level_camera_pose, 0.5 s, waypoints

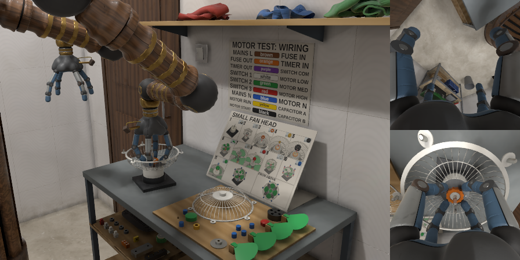R -177 524 1373, 0 100 1, 9 -1 100, 53, tips 0 -37 179, 36 -1 179, 0 36 179, -36 0 179. L -574 311 1640, 0 100 0, 77 0 -64, 195, tips 0 110 179, 110 0 179, 0 -110 179, -110 0 179. Base. Camera 634, 0 28 96, 100 1 0
R456631593500600501509499600053t500500500i500500500m500500500r500500500 L357578660500600500577500436195t500500500i500500500m500500500r500500500 B500500500

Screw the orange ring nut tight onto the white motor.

R456631593500600501421499561053i501500500m500501500
